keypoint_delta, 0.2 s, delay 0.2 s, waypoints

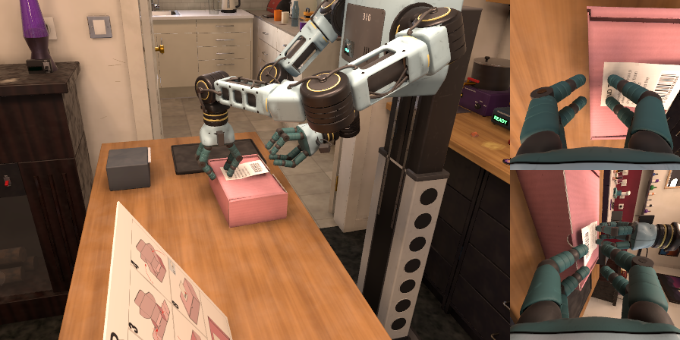R 57 457 998, -91 31 -29, -29 -95 -10, 16, tips 19 -17 131, 19 16 131, -19 16 131, -19 -16 131. L -87 484 949, 2 100 2, 95 -3 31, 29, tips 19 25 129, 19 -20 130, -19 -20 130, -19 24 129. Base. Camera 570, 1 45 89, 100 -1 0

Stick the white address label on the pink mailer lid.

R496502499499495500502503501t500500500i500500500m500500500r500500500 L500514498477501493512498504t500495500i500503499m500503499r500492500 B500500500
